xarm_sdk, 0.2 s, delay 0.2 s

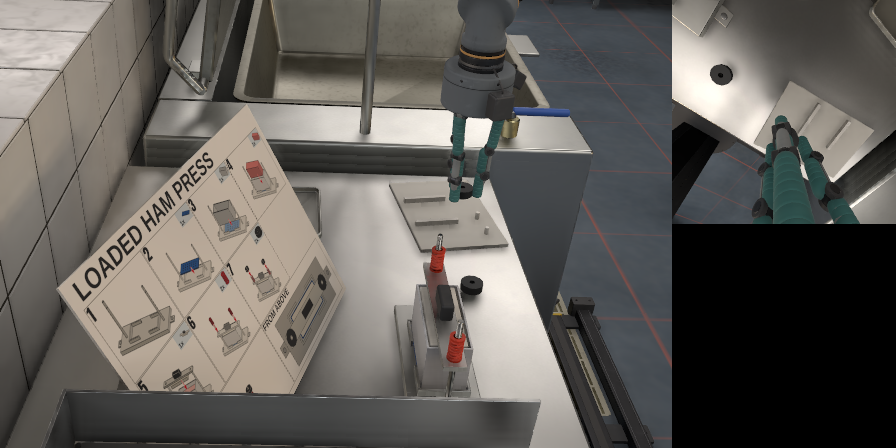R 548 -146 110, -1 0 -100, 99 -15 -1, 31. Base. Camera 801 899 706, -5 -84 -54, -100 3 5
arm.set_servo_cartesian([548.3, -146.1, 110.3, -179.6, 0.1, 81.6])
arm.set_gripper_position(206)
base.move(0.0, 0.0, 0.0)

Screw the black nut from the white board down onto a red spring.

arm.set_servo_cartesian([578.7, -53.6, 151.2, -179.6, -0.2, 92.5])
arm.set_gripper_position(183)
base.move(0.0, -0.1, 0.0)
